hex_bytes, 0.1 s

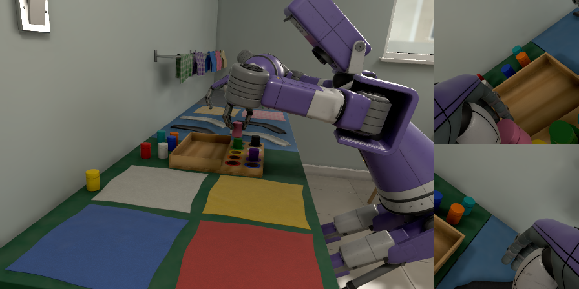R 20 242 1336, 0 100 0, -99 0 13, 50, tips 15 14 124, 21 79 126, 4 79 125, -12 80 122. L 87 260 1086, -1 100 0, 99 1 -15, 27, tips 15 -26 124, 22 -69 125, 4 -68 125, -12 -63 122. Base. Camera 385, 2 29 96, 100 -6 0

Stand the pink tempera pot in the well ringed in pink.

8008008008008008007C38008008008008008008008008008008008007F68D8818800800800DE6800800800800800800800800800800800800800800800
